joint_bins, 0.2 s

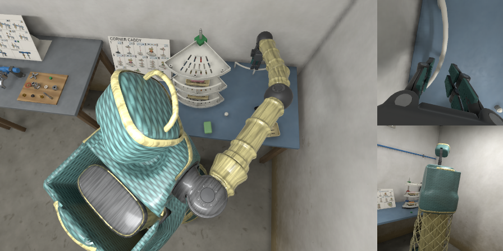R joints 84 1 67 42 103 71 -83, 956 69 114, -1 0 -100, -84 -55 1, 36. Torso joints 735. Base. Camera 52 -221 1297, 22 27 -94, 66 -75 -6

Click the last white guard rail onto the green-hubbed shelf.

121 126 128 118 127 125 122 81 128 128 128 128
